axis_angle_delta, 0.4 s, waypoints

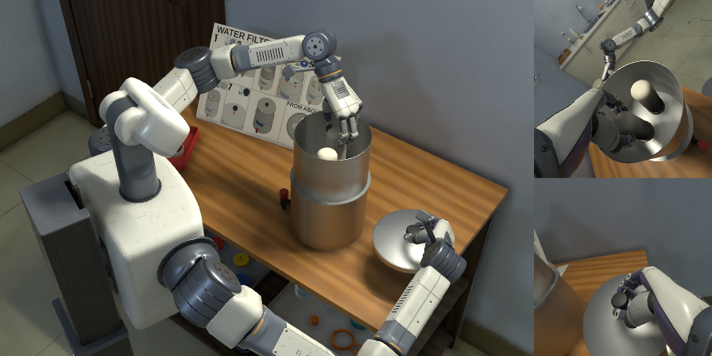R 637 -164 134, -9 76 -64, 99 12 0, 26, tips 14 26 124, 23 68 125, 5 66 125, -10 43 56, -22 41 51. L 583 93 280, 0 0 -100, -2 100 0, 42, tips 16 -18 124, 24 -75 125, 6 -75 125, -10 -40 61, -21 -39 55. Camera -209 -939 1370, 36 63 -69, 86 -51 -2

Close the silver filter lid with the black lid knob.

right position: 0.0 0.0 0.1; rotation: 0.88 -0.39 0.28 0.1; gripper: 1.2; thumb: 0.3 2.2 -0.7; index: -0.1 -1.5 -0.5; middle: 0.1 -0.8 -0.3; ring: 0.0 -0.1 0.0; little: 0.0 0.0 0.0
left position: 0.0 0.0 0.0; rotation: 0.00 0.00 -1.00 13.8; gripper: 2.7; thumb: -0.1 -1.5 -0.2; index: -0.1 0.7 -0.1; middle: 0.0 0.8 -0.2; ring: 0.0 -0.1 -0.4; little: 0.0 -0.1 -0.3
